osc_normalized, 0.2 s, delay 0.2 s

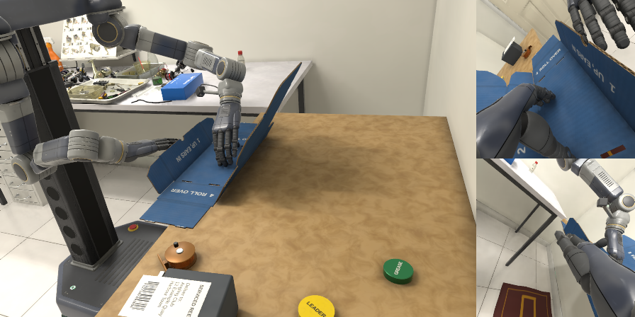R 369 -72 755, 17 30 -94, 24 91 33, 30, tips 56 104 75, 27 144 97, 4 153 102, -18 145 98, -37 121 88. L 554 35 775, 14 -2 -99, -6 100 -3, 96, tips 15 12 123, 21 -105 124, 4 -106 126, -13 -107 122, -28 -105 102. Base. Camera 1007 -793 1246, -41 79 -46, 91 40 -12

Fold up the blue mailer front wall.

[0.167, -0.106, 0.016, -0.178, -0.052, 0.013, 0.38, 0.000, 0.000, 0.000, 0.000, 0.000, 0.000, 0.000, 0.000, 0.000, 0.000, 0.000, 0.000, -0.010, 0.007, -0.007, 0.000, 0.000, 0.000, 0.000, 0.000, 0.000, -1.00, 0.000, 0.000, 0.000, 0.000, 0.000, 0.000, -0.006, -0.005, -0.006, 0.000, 0.000, 0.000, 0.000, 0.000, 0.000, 0.000, 0.000, 0.000]
